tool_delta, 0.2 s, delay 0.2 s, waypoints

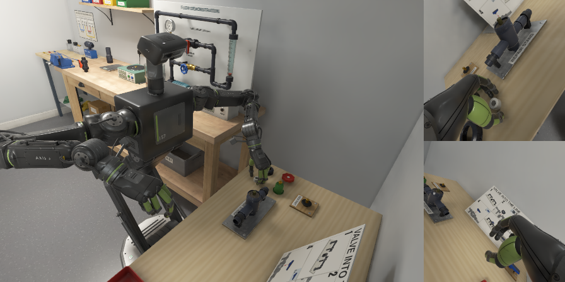R -110 489 450, 33 94 -10, 90 -35 -27, 32, tips 15 23 125, 24 70 126, 6 70 125, -10 40 66, -21 39 59. L 235 695 851, 0 100 0, -48 0 88, 40, tips 15 -20 124, 24 -75 126, 6 -74 125, -10 -41 64, -21 -39 59. Base. Camera 713, 3 51 86, 100 -5 0

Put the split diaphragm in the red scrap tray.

R508508503499499500498t500501500i500499500m500499500r500500500l501499500 L500500490500500500501t500500500i500500500m500500500r500500500l500499499 B500500500
